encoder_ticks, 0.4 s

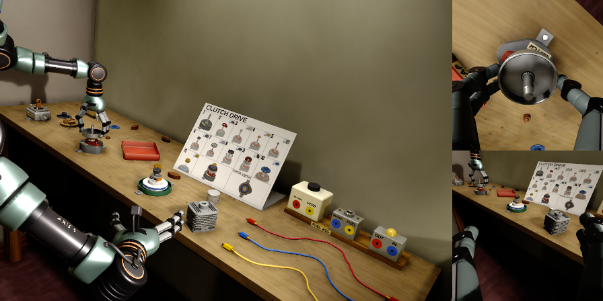R joints -4 32 51 -49 84 135, 406 -322 138, 49 87 -7, 87 -48 14, 126, tips 0 -75 146, 12 74 147, -12 74 147. L joints 3 31 81 31 -85 -43, 428 442 77, 0 0 -100, -78 63 0, 69, tips 0 44 146, 12 -41 147, -12 -42 147. Torso joints 945. Base. Camera 131 -1049 599, 49 80 -33, 87 -46 17
2000,2411,2623,1485,3001,3588,126,0,-75,146,12,74,147,-12,74,147,2083,2399,2973,2397,1078,1557,69,0,44,146,12,-41,147,-12,-42,147,945,0,0,2048

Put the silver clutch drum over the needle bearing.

2000,2411,2623,1486,3001,3588,126,0,-75,146,12,74,147,-12,74,147,2078,2408,2996,2405,1062,1568,70,0,46,145,12,-43,147,-12,-43,147,945,0,0,2048
